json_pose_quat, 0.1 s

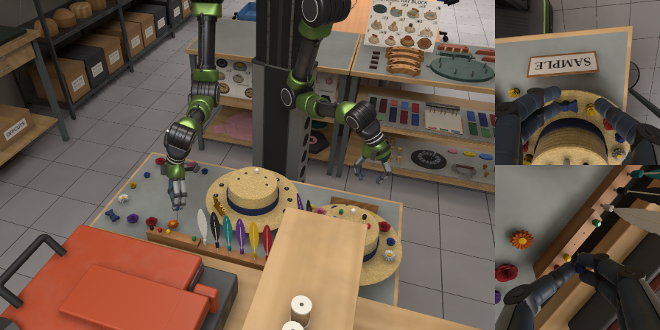R 605 -23 142, 46 29 -84, 36 80 47, 2, tips 0 -11 144, 12 9 146, -12 9 146. L 191 488 170, 0 0 -100, -3 100 0, 40, tips 0 29 146, 12 -28 146, -12 -28 146. Base. Camera 1324 677 1086, -67 -40 -62, -51 86 -1
{"right": {"position": [0.605, -0.023, 0.142], "rotation": [0.193, 0.235, 0.930, 0.206], "gripper": 0.002, "thumb": [0.000, -0.011, 0.144], "index": [0.012, 0.009, 0.146], "middle": [-0.012, 0.009, 0.146]}, "left": {"position": [0.191, 0.488, 0.170], "rotation": [0.001, -0.015, 1.000, 0.000], "gripper": 0.040, "thumb": [0.000, 0.029, 0.146], "index": [0.012, -0.028, 0.146], "middle": [-0.012, -0.028, 0.146]}, "base": [0.000, 0.000, 0.000]}

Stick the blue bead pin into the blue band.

{"right": {"position": [0.587, -0.023, 0.150], "rotation": [0.178, 0.407, 0.861, 0.248], "gripper": 0.000, "thumb": [0.000, -0.005, 0.142], "index": [0.012, 0.004, 0.144], "middle": [-0.012, 0.004, 0.144]}, "left": {"position": [0.191, 0.488, 0.171], "gripper": 0.039, "middle": [-0.012, -0.028, 0.147]}}
